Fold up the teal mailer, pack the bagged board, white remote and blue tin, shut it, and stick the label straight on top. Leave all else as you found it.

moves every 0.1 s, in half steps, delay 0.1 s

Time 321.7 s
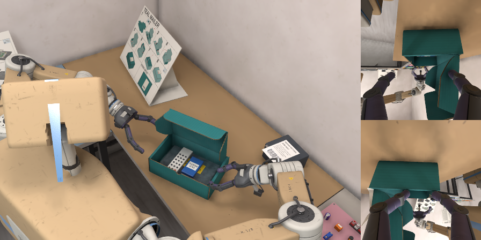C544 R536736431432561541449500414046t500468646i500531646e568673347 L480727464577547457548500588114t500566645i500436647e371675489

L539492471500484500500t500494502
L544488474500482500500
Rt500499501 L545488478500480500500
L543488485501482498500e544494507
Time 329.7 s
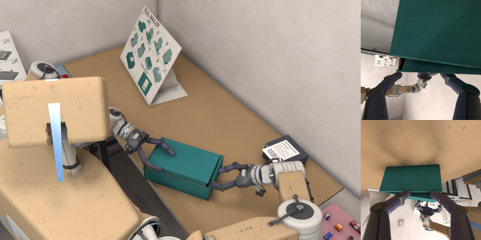C544 R538737431432561540449500414043t500469646i500528646e568672348 L493732442577545455539523589081t500549646i500451647e390678491

R507476489t500506500i500499502 L504500480502492535500
R512464490t500510500i500495500 L501506491500498515500
R519462492t500505500 L499508496
R535470498t500504500i500493499 L498506499t500500499
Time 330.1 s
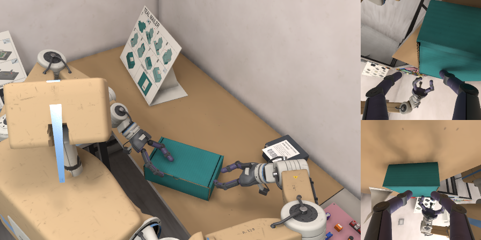C544 R541731429432561540449500414034t500476646i500527647e568669346 L493733440571557458531528591080t500548646i500451647e396672491

R545480505i500494499 Lt500501500
R542486506t500506499i500492498
R529492506t500501500i500498500 Lt500502500
R514494504t500505498i500492498
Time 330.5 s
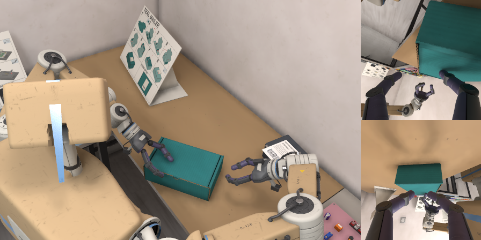C544 R549729430432561540449500414024t500480645i500520646e567667349 L493733440571557459531527591079t500547646i500451647e396672491

Rt500498501i500501501 L496496499t500503500
Rt500498501 L490476503
L485452507t500503500
L483442507t500501500
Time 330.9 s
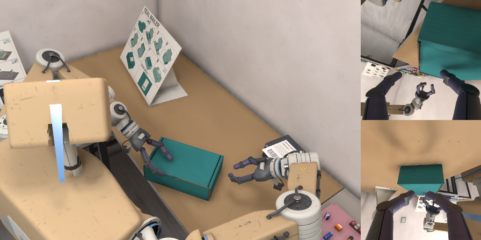C544 R550728431432561540449500414025t500479646i500520646e566667351 L492731440571557458531528591082t500550646i500451647e395671491

R497498497 L485452507t500499500
L492470502t500499500
hold
L499496498
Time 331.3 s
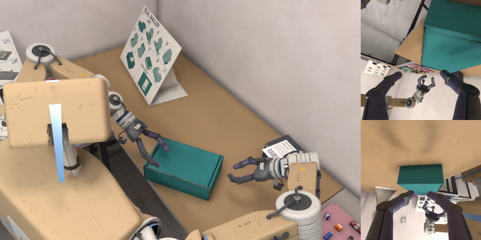C544 R550728431432561540449500414026t500479646i500521647e566667350 L490723442571557458531528591082t500550646i500451647e390666491

hold
L499496496501498502500
L499496490496488507500
L502494480491474513500
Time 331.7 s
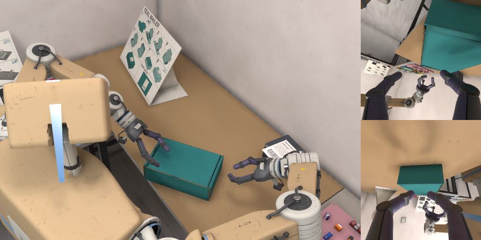C544 R550728431432561540449500414026t500479646i500521647e566667350 L490722441571558460527530591082t500550646i500451647e391665491

L505492469485454526500e557454489
L509492460478438536500e592424474
L511494459473426542500
L512498465472420544500
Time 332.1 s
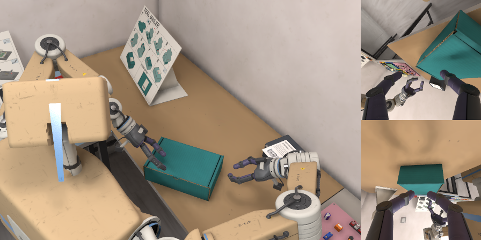C544 R550728431432561540449500414026t500479646i500521647e566667351 L491722435569568476490543590082t500550646i500451647e401657488

L511502476471422542500
L510510486470424540500
L505522496464422538500e563472447
L501534504462424534500
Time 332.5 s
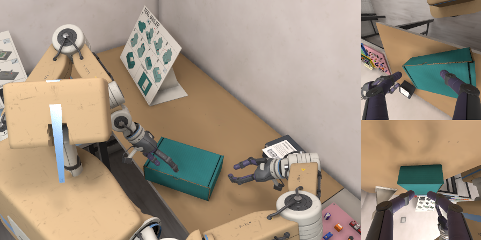C544 R550729430432561540449500414026t500479646i500521647e566667351 L494725431552585495427547550082t500550646i500451647e426638471

L496540507472444525500
L495542506482464516500
L498536507492484507500
L501530510
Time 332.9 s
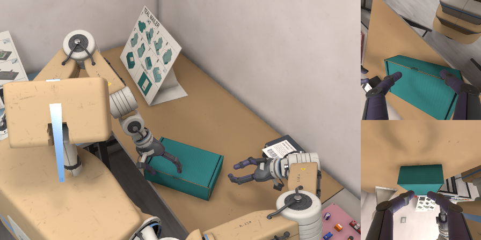C544 R550729431432561540449500414026t500479646i500521647e566667351 L493733433542591495412542520082t500550646i500451647e431642470

L502518514
L503504518
L505498524
L506498527
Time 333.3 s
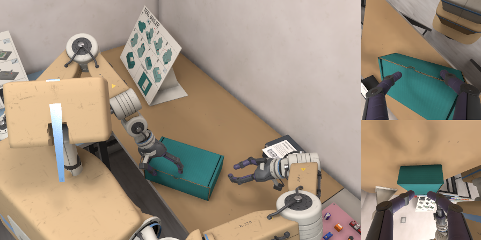C544 R550728431432561540449500414026t500479646i500521647e566667351 L495736437542591495411542520082t500550646i500451647e431646473

L507498531
L507496531
L506496525
L501496518
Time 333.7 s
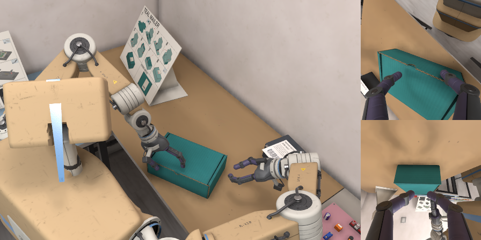C544 R550729431432561540449500414026t500479646i500521647e566667351 L497736442542591495411542520082t500550646i500451647e429647475

L496492507
L491486497t500499500e495488497
L488472489e493478492
L488458487e487472491
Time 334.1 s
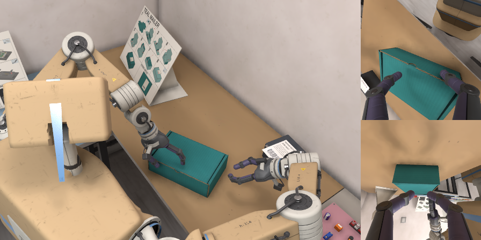C544 R550729431432561540449500414026t500479646i500521647e566667351 L496735444542591495411542520082t500549646i500451647e427646475

L492440494e481466491
L498428507e474462491
L501440510
L502460506
